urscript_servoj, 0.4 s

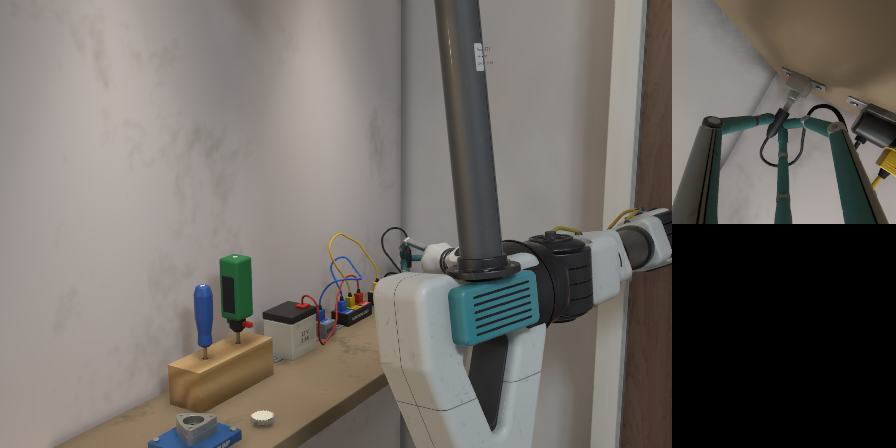R joints 93 84 -109 98 -24 -31 28, 750 -584 77, 94 -26 -21, 26 97 -2, 9, tips 0 -22 197, 3 3 196, -6 2 196. Torso joints 228. Base. Camera -611 755 590, 75 -62 -22, -64 -77 -2
servoj([1.6208, 1.4684, -1.9033, 1.7022, -0.4162, -0.5441, 0.4824])
rq_move(242)
set_thumb([0.000, -0.022, 0.197])
set_index([0.003, 0.003, 0.196])
set_middle([-0.006, 0.002, 0.196])
set_torso([0.228])
set_base([0.000, 0.000, 0.0000])

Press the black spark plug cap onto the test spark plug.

servoj([1.6112, 1.4644, -1.9051, 1.6936, -0.4271, -0.5404, 0.4986])
rq_move(206)
set_thumb([0.000, 0.011, 0.185])
set_index([-0.026, -0.015, 0.177])
set_middle([0.025, -0.016, 0.178])
set_base([0.000, 0.000, -0.0001])
